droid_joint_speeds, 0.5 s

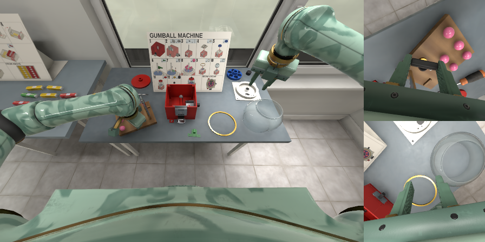R joints 85 55 -71 108 113 -120 -61, 519 -304 221, 18 -10 -98, -50 -87 0, 40. L joints 69 45 -80 124 93 -124 83, 426 209 93, 21 20 -96, 55 78 29, 45. Torso joints 281. Base. Head 0 60. Camera 157 0 559, 50 0 -86, -1 -100 0

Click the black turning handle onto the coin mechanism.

[0.01, 0.00, 0.00, 0.00, 0.01, 0.00, 0.00, 0.64, -0.27, -0.60, -0.12, 0.00, -0.93, -0.09, 1.14, 0.68, -0.002, 0.000, 0.000, 0.000, 0.00, 0.00]
